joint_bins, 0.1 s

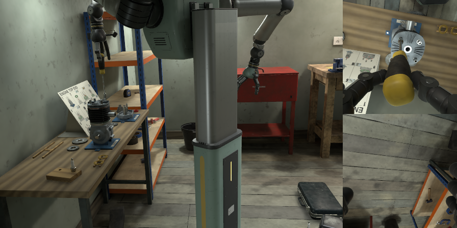R joints 84 137 -120 105 -45 7 6, 94 -635 202, 26 5 -96, 62 76 21, 117, tips 0 -68 145, 23 67 147, 0 67 147, -23 67 147. L joints 121 10 -117 88 -70 32 115, 549 38 451, -2 0 -100, -62 78 1, 24, tips 0 21 144, 23 -78 145, 0 -21 146, -23 -78 145. Torso joints 920. Base. Camera -784 1034 596, 64 -72 -27, -76 -65 -5

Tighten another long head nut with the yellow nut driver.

128 128 128 128 128 128 128 238 128 128 128 128 128 128 128 128 128 128 128 128 128 128 128 129 129 127 127 18 128 128 128 128 128 128 128 128 128 128 128 128 128 128 128 128
